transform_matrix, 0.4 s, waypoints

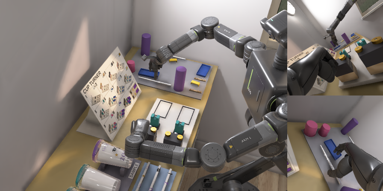R 455 -475 874, 1 1 -100, 16 -99 -1, 66, tips 15 6 124, 24 87 125, 6 87 126, -10 41 66, -22 39 60. L 536 36 917, -16 -52 -84, 18 82 -55, 0, tips 21 -44 80, 17 -51 125, 6 -43 75, -10 -40 67, -22 -39 60. Base. Camera 669 1136 2029, -8 -77 -63, -100 6 6
right matrix: 0.986 0.165 0.008 0.455 0.165 -0.986 0.009 -0.475 0.009 -0.007 -1.000 0.874; gripper: 0.066; thumb: 0.015 0.006 0.124; index: 0.024 0.087 0.125; middle: 0.006 0.087 0.126; ring: -0.010 0.041 0.066; little: -0.022 0.039 0.060
left matrix: -0.971 0.180 -0.158 0.536 0.237 0.818 -0.523 0.036 0.035 -0.546 -0.837 0.917; gripper: 0.000; thumb: 0.021 -0.044 0.080; index: 0.017 -0.051 0.125; middle: 0.006 -0.043 0.075; ring: -0.010 -0.040 0.067; little: -0.022 -0.039 0.060
base: 0.000 0.000 0.000

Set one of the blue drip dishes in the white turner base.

right matrix: 0.986 -0.165 0.008 0.467 -0.165 -0.986 0.004 -0.529 0.007 -0.005 -1.000 0.864; index: 0.024 0.088 0.125; middle: 0.006 0.088 0.126; little: -0.021 0.039 0.060
left matrix: -0.971 0.176 -0.161 0.535 0.235 0.828 -0.509 0.035 0.044 -0.532 -0.846 0.902; index: 0.017 -0.053 0.126; little: -0.023 -0.039 0.061
